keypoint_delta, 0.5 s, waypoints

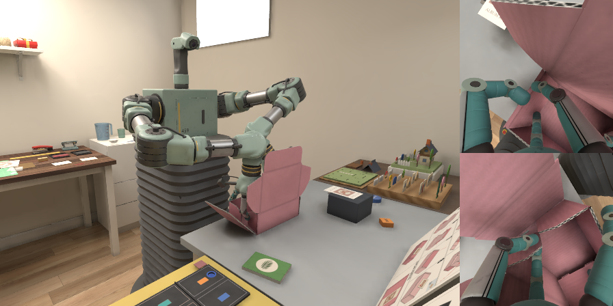R 62 397 812, -3 100 7, 48 -5 88, 64, tips 0 -4 143, 90 53 133, -9 6 145. L 218 348 924, 55 83 -6, 17 -19 -97, 51, tips 0 -2 146, 17 -9 108, -70 -39 148. Base. Camera 1236, 0 22 97, 100 -1 0

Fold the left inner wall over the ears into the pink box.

R500502499506500514491501488t500504498i500500500m510493494 L505512503485506494499501488t500501500i500500500m502500500 B500500500
